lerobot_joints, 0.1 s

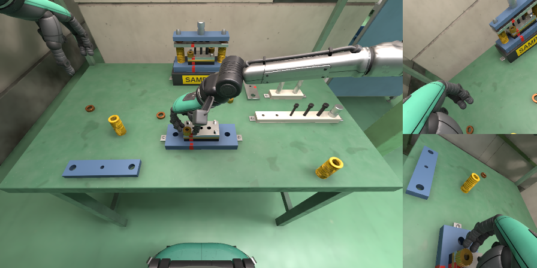R joints 108 31 -111 107 83 -37 15, 459 42 76, 1 -1 -100, 43 90 -1, 30, tips 15 24 124, 23 69 125, 7 70 125, -10 40 66, -21 39 59. L joints 96 71 -67 113 -106 83 -140, 517 287 260, -1 0 -100, -100 0 1, 71, tips 15 -4 124, 24 -89 125, 6 -89 125, -10 -40 66, -21 -39 59. Torso joints 235. Base. Head 0 44. Camera 139 0 460, 62 0 -79, 0 -100 0
{"right_j1.pos": 107.7, "right_j2.pos": 31.3, "right_j3.pos": -110.9, "right_j4.pos": 107.3, "right_j5.pos": 83.5, "right_j6.pos": -36.9, "right_j7.pos": 14.9, "right_grip.pos": 32, "right_thumb_x.pos": 14.8, "right_thumb_y.pos": 24.0, "right_thumb_z.pos": 124.3, "right_index_x.pos": 23.4, "right_index_y.pos": 69.0, "right_index_z.pos": 125.4, "right_middle_x.pos": 6.7, "right_middle_y.pos": 69.6, "right_middle_z.pos": 125.4, "right_ring_x.pos": -10.0, "right_ring_y.pos": 40.3, "right_ring_z.pos": 65.7, "right_little_x.pos": -21.2, "right_little_y.pos": 39.2, "right_little_z.pos": 59.3, "left_j1.pos": 95.9, "left_j2.pos": 71.0, "left_j3.pos": -66.9, "left_j4.pos": 112.6, "left_j5.pos": -106.2, "left_j6.pos": 82.5, "left_j7.pos": -139.8, "left_grip.pos": 73, "left_thumb_x.pos": 15.2, "left_thumb_y.pos": -3.7, "left_thumb_z.pos": 124.3, "left_index_x.pos": 23.6, "left_index_y.pos": -89.3, "left_index_z.pos": 125.3, "left_middle_x.pos": 5.9, "left_middle_y.pos": -89.3, "left_middle_z.pos": 125.4, "left_ring_x.pos": -10.2, "left_ring_y.pos": -40.5, "left_ring_z.pos": 66.0, "left_little_x.pos": -21.1, "left_little_y.pos": -39.3, "left_little_z.pos": 59.2, "t1.pos": 235.4, "forward.pos": 0.0, "left.pos": 0.0, "turn_left.pos": 0.0, "pan.pos": 0.1, "tilt.pos": 44.2}

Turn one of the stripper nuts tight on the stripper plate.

{"right_j1.pos": 100.7, "right_j2.pos": 31.3, "right_j3.pos": -103.4, "right_j4.pos": 99.6, "right_j5.pos": 102.7, "right_j6.pos": -42.9, "right_j7.pos": -21.4, "right_grip.pos": 32, "right_thumb_x.pos": 14.1, "right_thumb_y.pos": 23.3, "right_thumb_z.pos": 124.3, "right_index_x.pos": 23.3, "right_index_y.pos": 68.9, "right_index_z.pos": 125.5, "right_middle_x.pos": 6.7, "right_middle_y.pos": 69.7, "right_middle_z.pos": 125.4, "right_ring_x.pos": -10.1, "right_ring_y.pos": 40.2, "right_ring_z.pos": 65.6, "right_little_x.pos": -20.7, "right_little_y.pos": 39.0, "right_little_z.pos": 58.9, "left_j1.pos": 95.9, "left_j2.pos": 70.9, "left_j3.pos": -66.9, "left_j4.pos": 112.5, "left_j5.pos": -106.3, "left_j6.pos": 82.6, "left_j7.pos": -139.9, "left_grip.pos": 73, "left_thumb_x.pos": 15.2, "left_thumb_y.pos": -4.0, "left_thumb_z.pos": 124.3, "left_index_x.pos": 23.6, "left_index_y.pos": -89.4, "left_index_z.pos": 125.2, "left_middle_x.pos": 5.9, "left_middle_y.pos": -89.5, "left_middle_z.pos": 125.4, "left_ring_x.pos": -10.2, "left_ring_y.pos": -40.5, "left_ring_z.pos": 66.0, "left_little_x.pos": -21.5, "left_little_y.pos": -39.3, "left_little_z.pos": 58.6, "t1.pos": 235.2, "forward.pos": 0.2, "left.pos": 0.1, "turn_left.pos": 0.0, "pan.pos": 0.1, "tilt.pos": 44.2}
